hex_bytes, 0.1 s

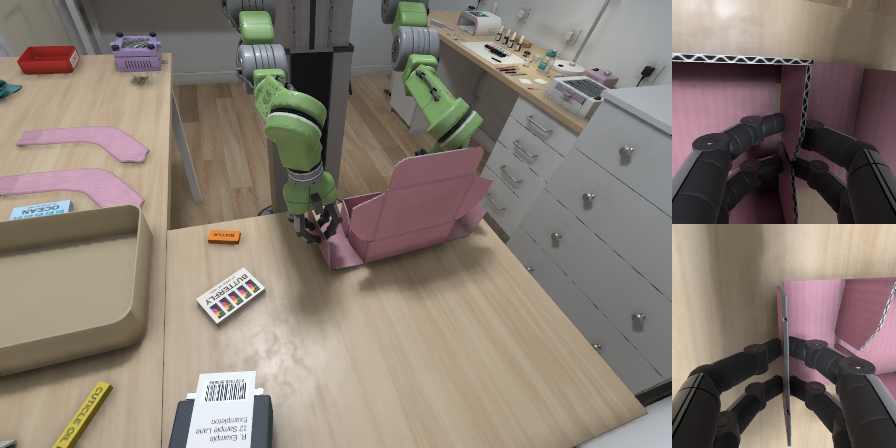R 4 501 469, 17 98 7, 92 -18 36, 0, tips 18 -7 146, 18 6 147, -18 7 146, -18 -6 147. L 273 539 579, 14 98 11, 91 -17 37, 0, tips 18 7 146, 18 -5 145, -18 -6 141, -18 8 142. Base. Camera 566, 6 71 70, 100 -8 0

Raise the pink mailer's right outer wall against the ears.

8038647BB8A28017F6FFF800800800800800800800800800800800800800800800800800800FFF800800800800800800800800800800800800800800800
